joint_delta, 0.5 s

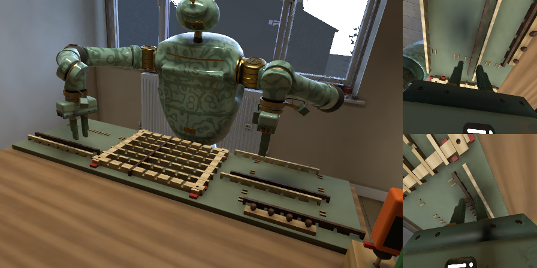R joints 108 41 -92 91 -123 108 -57, 582 -222 856, 0 1 -100, 95 -30 0, 22. L joints 87 69 -58 112 139 -135 1, 479 365 905, 0 0 -100, 100 0 0, 30. Torso joints 186. Base. Camera 1196 416 1231, -87 -30 -39, -36 93 8

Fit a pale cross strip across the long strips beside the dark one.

R506522462419526463249500 L499500500500500500499500 B500500500
